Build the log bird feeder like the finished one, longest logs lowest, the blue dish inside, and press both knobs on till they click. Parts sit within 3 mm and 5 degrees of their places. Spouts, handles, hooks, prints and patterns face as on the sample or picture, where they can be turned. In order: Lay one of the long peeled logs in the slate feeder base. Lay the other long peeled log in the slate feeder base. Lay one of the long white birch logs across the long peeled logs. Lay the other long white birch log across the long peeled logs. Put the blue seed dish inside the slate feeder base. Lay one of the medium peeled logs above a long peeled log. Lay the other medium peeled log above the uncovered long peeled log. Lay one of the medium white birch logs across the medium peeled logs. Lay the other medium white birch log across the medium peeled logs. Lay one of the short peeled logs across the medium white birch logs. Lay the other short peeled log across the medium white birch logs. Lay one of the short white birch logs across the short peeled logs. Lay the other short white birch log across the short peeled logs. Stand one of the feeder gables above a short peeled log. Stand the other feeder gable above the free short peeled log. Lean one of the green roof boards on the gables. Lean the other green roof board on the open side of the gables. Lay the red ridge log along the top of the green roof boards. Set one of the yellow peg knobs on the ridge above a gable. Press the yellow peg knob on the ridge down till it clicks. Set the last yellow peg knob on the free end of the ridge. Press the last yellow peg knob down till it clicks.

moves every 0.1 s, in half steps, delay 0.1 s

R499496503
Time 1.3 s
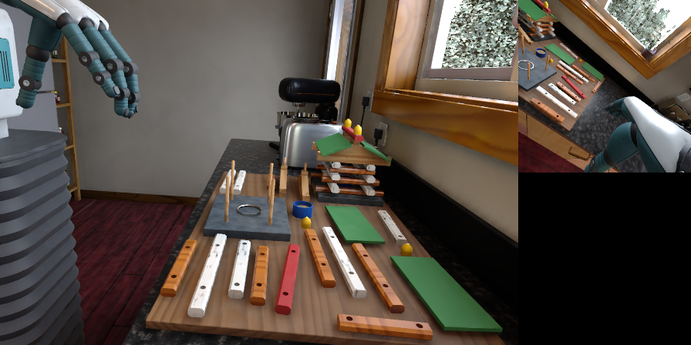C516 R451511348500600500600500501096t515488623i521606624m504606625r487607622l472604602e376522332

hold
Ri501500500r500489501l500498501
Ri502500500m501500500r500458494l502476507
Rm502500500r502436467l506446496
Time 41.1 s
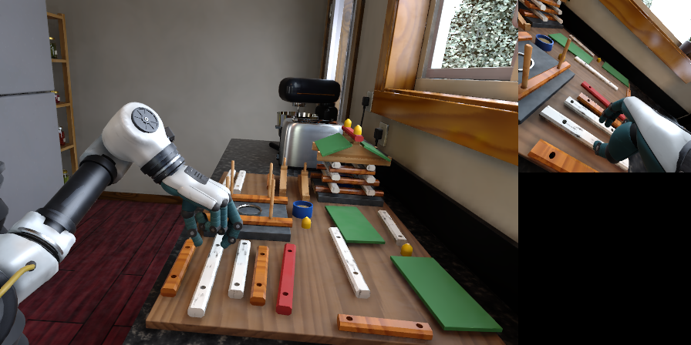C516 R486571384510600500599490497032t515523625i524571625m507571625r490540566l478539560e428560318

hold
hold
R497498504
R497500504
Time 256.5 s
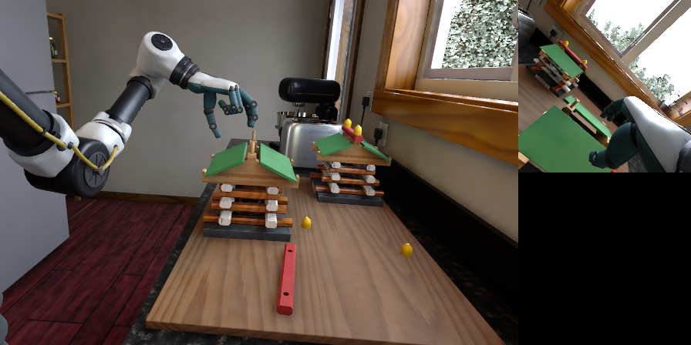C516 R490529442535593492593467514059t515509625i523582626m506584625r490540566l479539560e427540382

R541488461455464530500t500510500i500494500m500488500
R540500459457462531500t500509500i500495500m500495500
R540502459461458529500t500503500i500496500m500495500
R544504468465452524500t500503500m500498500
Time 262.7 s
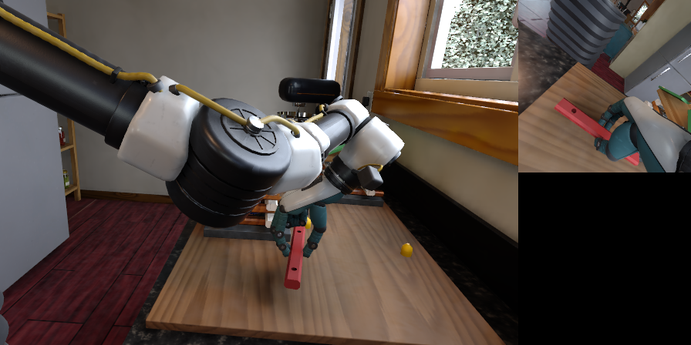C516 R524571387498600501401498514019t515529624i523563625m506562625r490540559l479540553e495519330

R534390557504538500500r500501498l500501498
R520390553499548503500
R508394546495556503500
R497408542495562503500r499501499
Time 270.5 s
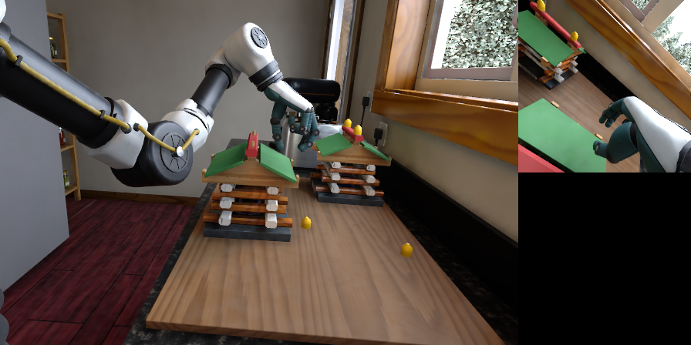C516 R524538433501600499600499505032t515523625i523570625m506571625r490540566l479539559e464532373

R585562452
R582566454500498500500
R568562461500498500500
R553556471
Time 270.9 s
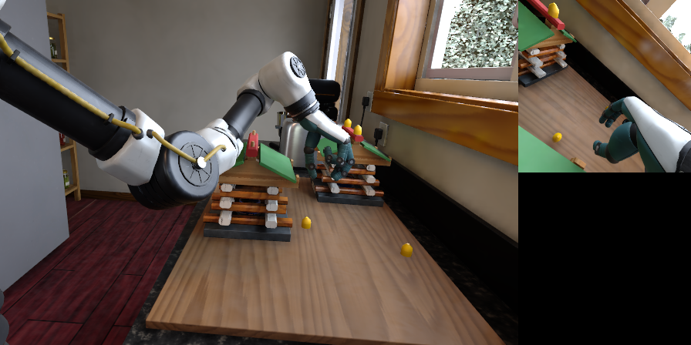C516 R542551424501600499600499507032t515523625i523570625m506571625r490540566l479539559e475533360

R531542482502498499500
R515530490
R504514494
hold
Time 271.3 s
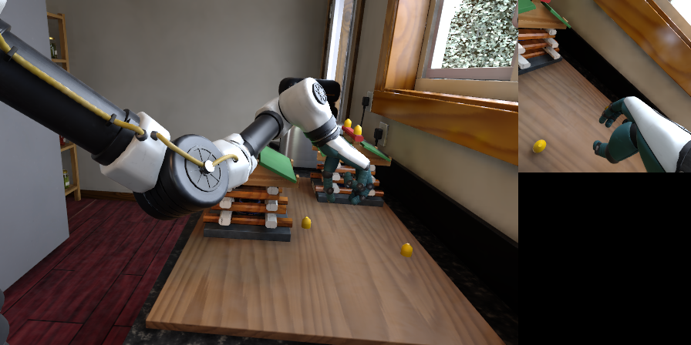C516 R550560420501600500600499508032t515523625i523570625m506571625r490540566l479539559e478534355

hold
hold
hold
B502500498
B509501494
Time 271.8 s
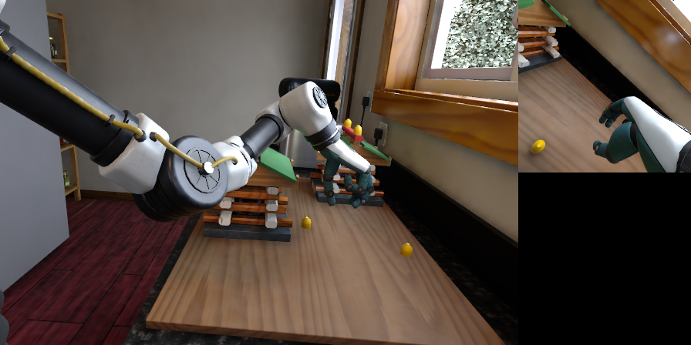C516 R550561419501600500600499508032t515523625i523570625m506571625r490540566l479539559e478534354

B520502487
B530503480
B538503474
B542503471
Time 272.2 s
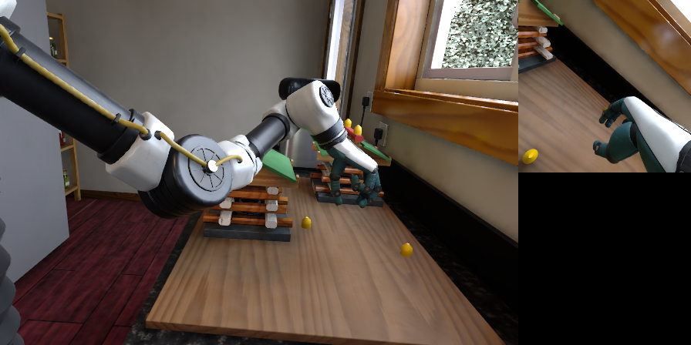C516 R555561420501600500600499504032t515523625i523570625m506571625r490540566l479539559e479534358

B545503469
B544503470
B540503472
B534503476
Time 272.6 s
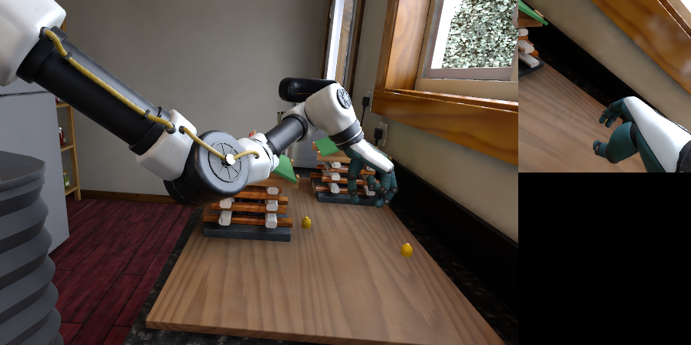C516 R565562423501600500600499495032t515523625i523570625m506571625r490540566l479539559e484534367

B525502482
B515501490
hold
hold
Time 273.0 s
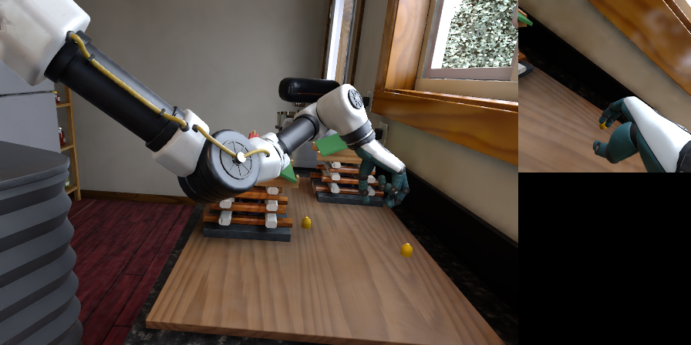C516 R570562424501600500600499491032t515523625i523570625m506571625r490540566l479539559e488534371

hold
hold
hold
hold
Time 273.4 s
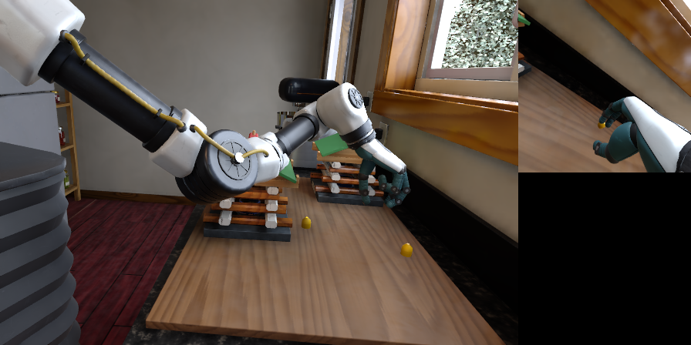C516 R570561423501600500600499491032t515523625i523570625m506571625r490540566l479539559e487534371

hold
hold
hold
R508500489m500499500
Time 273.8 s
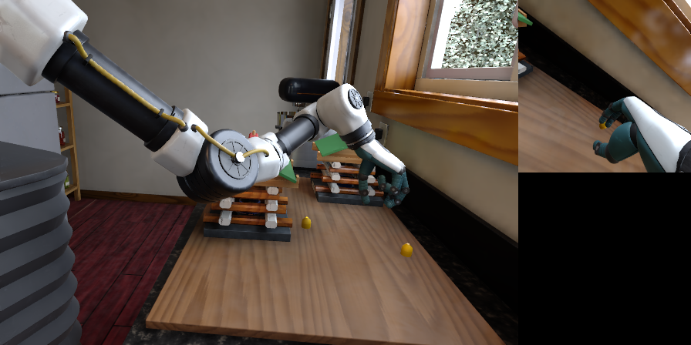C516 R570561424501600500600499491032t515523625i523570625m506571625r490540566l479539559e487534372

R523506479
R544514464500498500500
R557520453
R560530449500498500500
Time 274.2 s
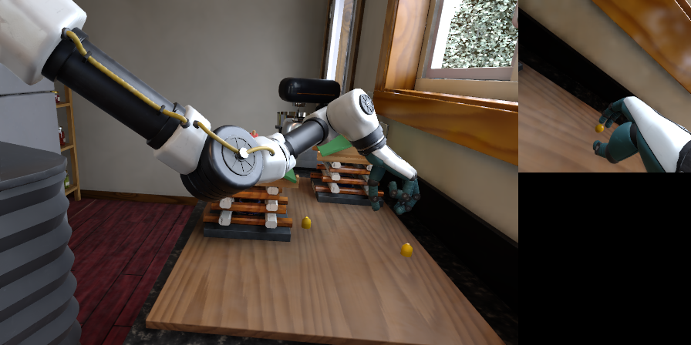C516 R576564419500600500600499492032t515523625i523570625m506570625r490540566l479539559e489532371

R552536456
R529536474
R512530487502500499500
R499518498
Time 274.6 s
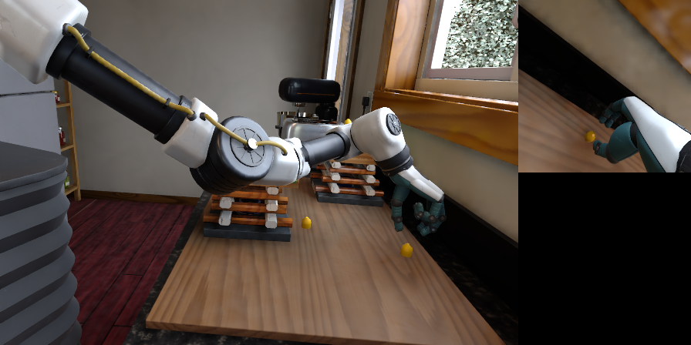C516 R586572412500600500600500492032t515523625i523570625m506570625r490540566l479539559e492529370

hold
hold
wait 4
R495494498
hold
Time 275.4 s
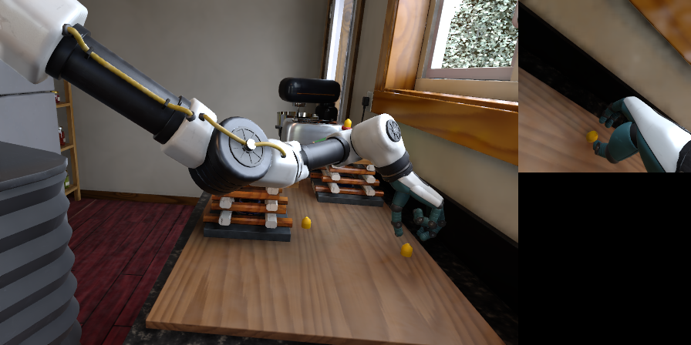C516 R586574412500600500600500492032t515523625i523570625m506570625r490540566l479539559e492529370

hold
hold
R496510497
R496524497
R496534497
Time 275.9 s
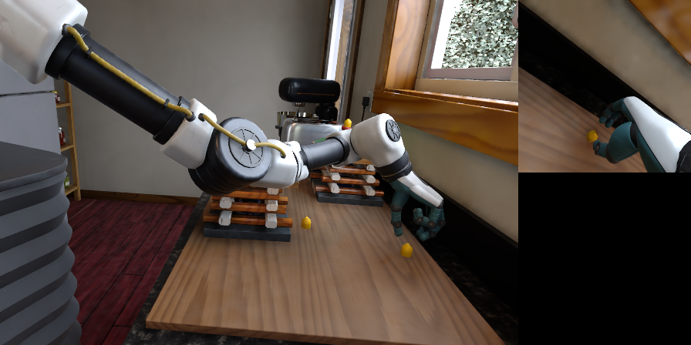C516 R586574412500600500600500492032t515523625i523570625m506570625r490540566l479539559e492529370

R496534497
R496528500
R496522500
R497510499
